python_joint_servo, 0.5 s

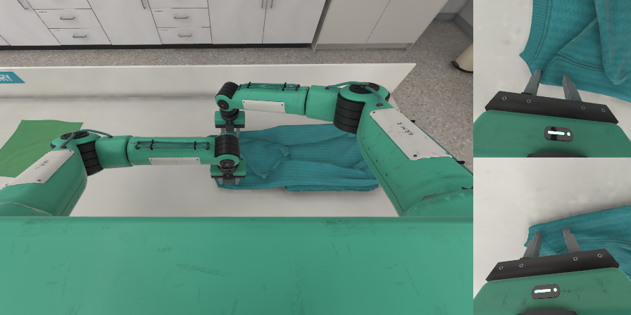R joints 72 8 -100 70 76 -73 66, 613 25 822, -1 -1 -100, 0 -100 1, 45. L joints 55 24 -91 111 54 -88 88, 406 28 823, -1 1 -100, 0 -100 -1, 45. Torso joints 718. Base. Head 0 60. Camera 123 1 1491, 49 0 -87, 0 -100 0
right.servo_j([1.248, 0.140, -1.741, 1.222, 1.332, -1.274, 1.148])
right.gripper.move(0.045)
left.servo_j([0.953, 0.420, -1.589, 1.937, 0.949, -1.533, 1.539])
left.gripper.move(0.045)
torso.move(0.718)
base.move(0.000, 0.000, 0.000)
head.move(0.001, 1.049)

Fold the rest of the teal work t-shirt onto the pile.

right.servo_j([1.245, 0.138, -1.742, 1.217, 1.329, -1.271, 1.147])
left.servo_j([0.948, 0.419, -1.590, 1.934, 0.944, -1.529, 1.539])
head.move(0.001, 1.046)
